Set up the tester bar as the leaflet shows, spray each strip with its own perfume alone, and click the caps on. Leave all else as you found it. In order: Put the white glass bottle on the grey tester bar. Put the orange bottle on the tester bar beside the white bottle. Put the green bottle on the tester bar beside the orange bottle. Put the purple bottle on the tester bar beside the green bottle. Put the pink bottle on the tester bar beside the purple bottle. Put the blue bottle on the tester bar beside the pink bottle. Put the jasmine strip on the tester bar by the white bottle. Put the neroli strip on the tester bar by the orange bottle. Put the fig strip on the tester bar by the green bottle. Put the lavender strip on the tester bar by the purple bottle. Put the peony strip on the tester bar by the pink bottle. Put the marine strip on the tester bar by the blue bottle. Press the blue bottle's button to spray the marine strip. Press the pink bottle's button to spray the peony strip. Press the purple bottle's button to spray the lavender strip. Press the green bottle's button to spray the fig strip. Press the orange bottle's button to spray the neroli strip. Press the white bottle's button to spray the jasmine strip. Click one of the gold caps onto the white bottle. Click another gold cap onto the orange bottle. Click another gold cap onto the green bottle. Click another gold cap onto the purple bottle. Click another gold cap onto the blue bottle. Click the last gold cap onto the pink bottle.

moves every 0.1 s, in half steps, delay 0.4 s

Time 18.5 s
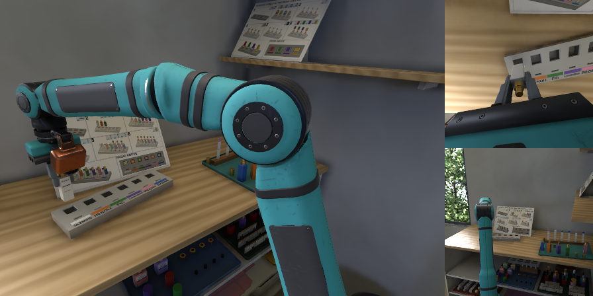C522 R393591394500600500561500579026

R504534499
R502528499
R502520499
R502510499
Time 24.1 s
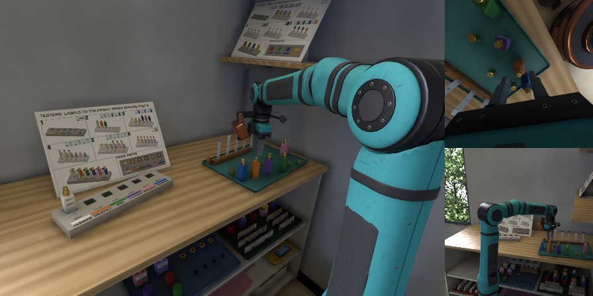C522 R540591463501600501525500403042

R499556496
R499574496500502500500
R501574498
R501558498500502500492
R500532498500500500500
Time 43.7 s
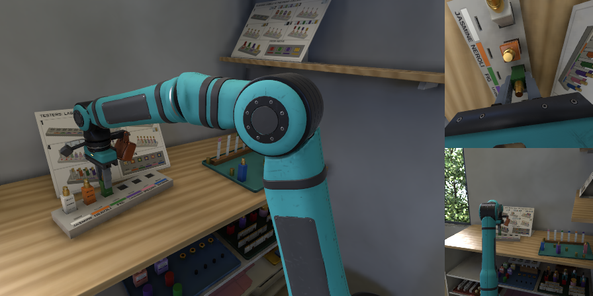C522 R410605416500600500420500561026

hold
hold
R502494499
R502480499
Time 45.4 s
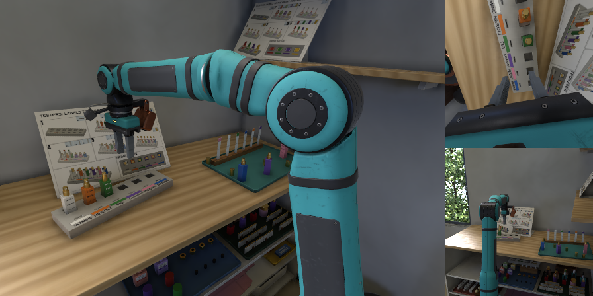C522 R430580424500600499418500557042

R654504560502490499500
R655504561502488499500
R655504560501488497500
R656504562501488497500
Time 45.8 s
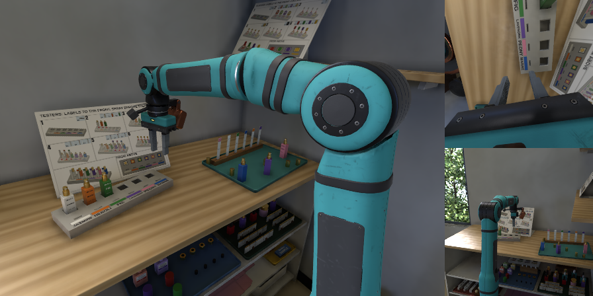C522 R455581433499600500414500551042

R656504560501490497500
R656504559502488499500
R654504560502488499500
R654504560502488499500
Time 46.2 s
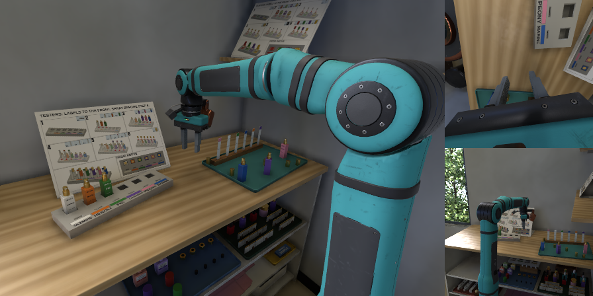C522 R480582444499600500411499545042

R654506560499490498500
R654506560499490498500
R655506561501490497500
R653506560501488497500
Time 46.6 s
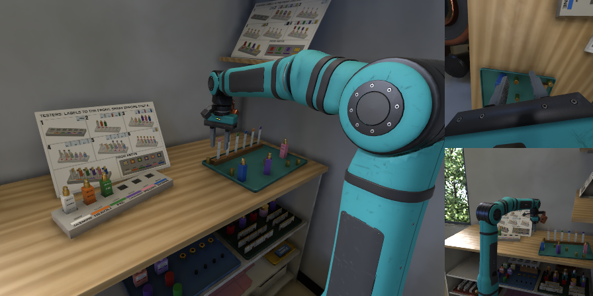C522 R505582454499600500408499539042

R648512557501488497500
R635520553501490497500
R596530538
R557538522501496498500
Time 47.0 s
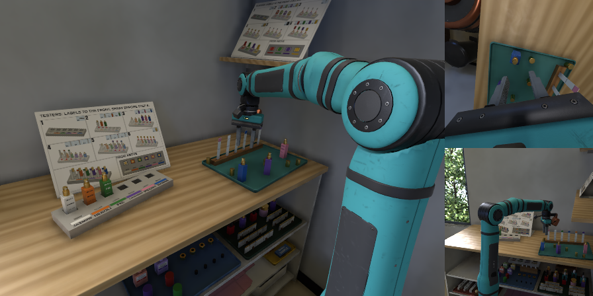C522 R533584465499600499406499533042

R521530508
R507516502
hold
R499498498
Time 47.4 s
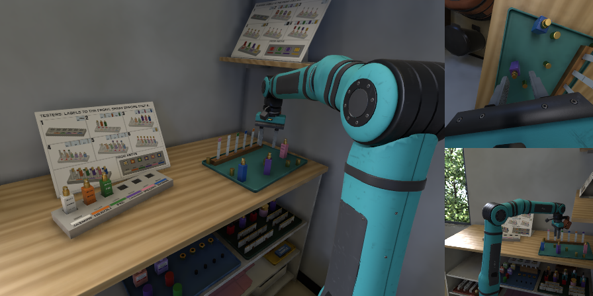C522 R554587473499600500404500528042

hold
hold
hold
hold
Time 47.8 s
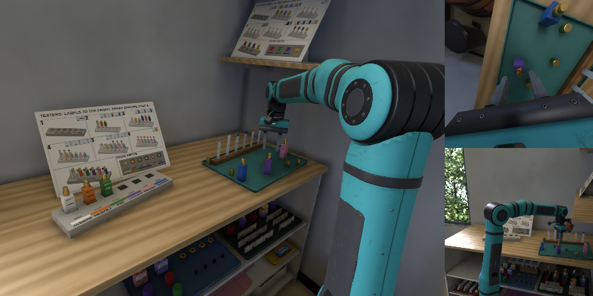C522 R555590474500600500404500528042

R497498497
hold
R497498497
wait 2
R499512498
R499528498501498502500
R499556498
R499574498
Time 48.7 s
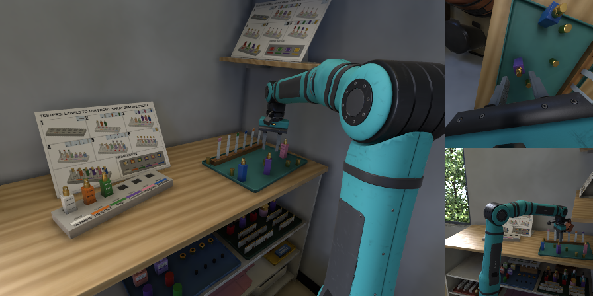C522 R555591474500600500404500528042

R499574498
R499558498500500500492
R499532498
hold
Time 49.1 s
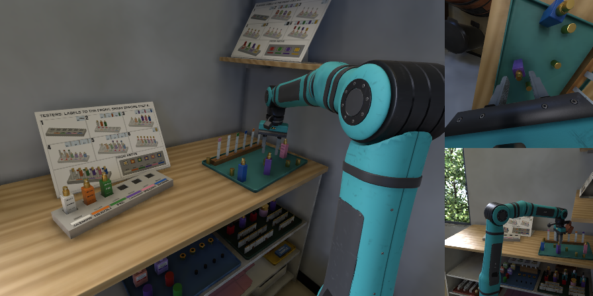C522 R555596474500600500404500527042

hold
R499498498500500500466
hold
hold
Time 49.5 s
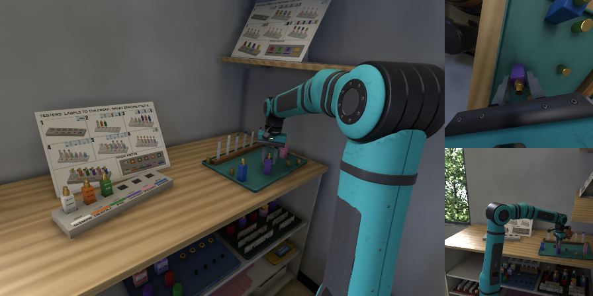C522 R555606474500600500404500527034

hold
R499496498
R499480498
R499458496
R497416497
R490380494
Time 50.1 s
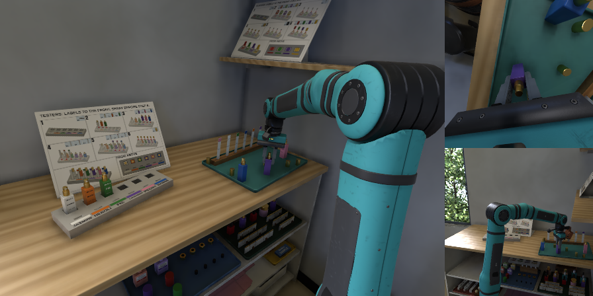C522 R555606474499600500404500527026

R472356489
R449352481500504500500
R417370469500506500500
R389398459500510500500
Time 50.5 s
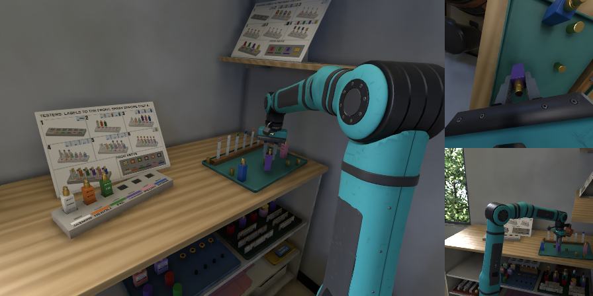C522 R555598474499600500404500527026

R364432450500510500500
R349460446500512500500
R343484444501512502500
R341502445499514503500
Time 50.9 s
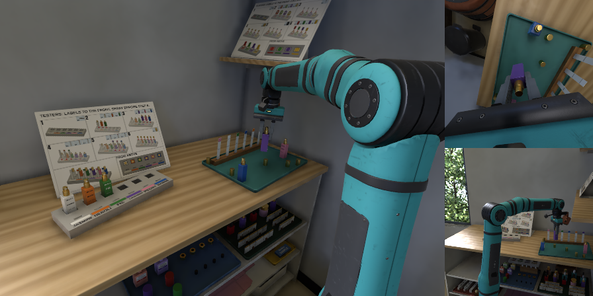C522 R546576471500600500404500529026

R343516442499514503500
R344522445498514501500
R343528444500512500500
R343530444501512502500
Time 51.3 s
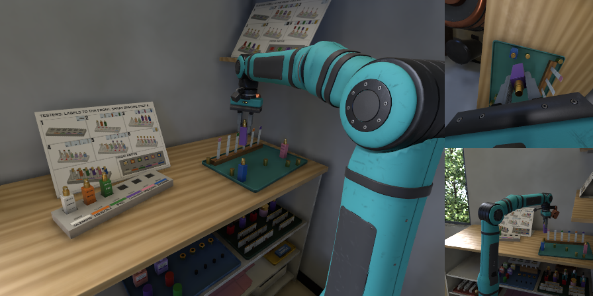C522 R522569462500600501406500535026

R343532444501512502500
R345532443499512503500
R344532446499512503500
R344534446499512503500
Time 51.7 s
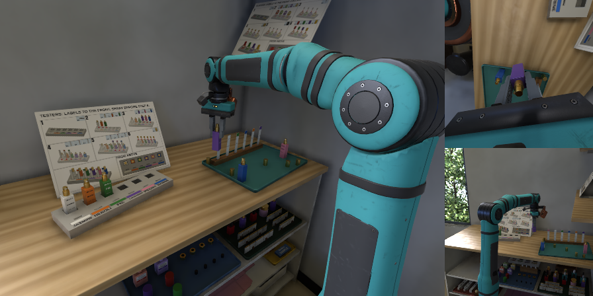C522 R496573454501600500409501542026

R344532446499514503500
R344532443499514503500
R345532445498514501500
R346532445498512501500
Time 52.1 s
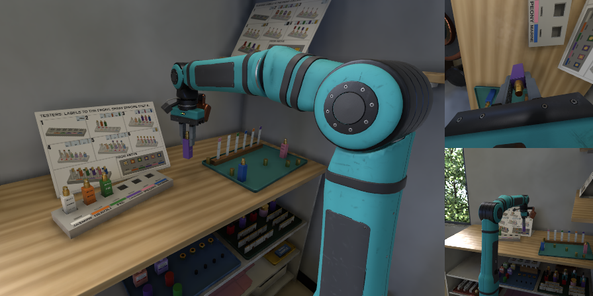C522 R470578445500600500412500548026

R349532447498512501500
R358530450501512502500
R387526459
R423518472500506503500
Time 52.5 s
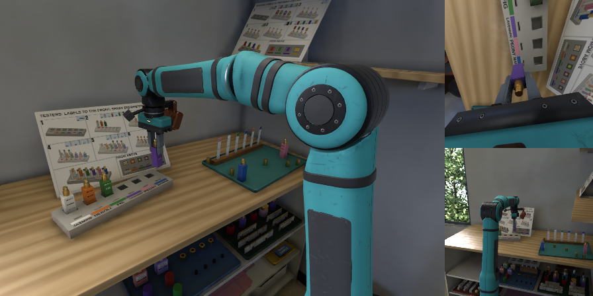C522 R444583436500600500416500555026

R461512484
R485504494
R496500498
hold
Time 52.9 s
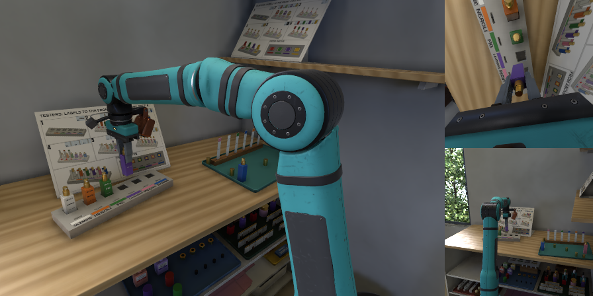C522 R422588428501600501420500560026

hold
hold
hold
hold
R506496501
